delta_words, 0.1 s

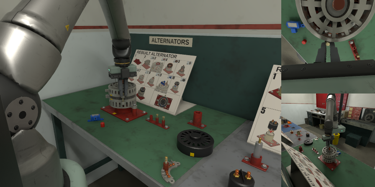R -78 277 820, 0 100 0, 93 0 38, 9. Base. Camera 404, 0 32 95, 100 1 0

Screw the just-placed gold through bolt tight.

R left 3 cw 28 close 3 B500500500
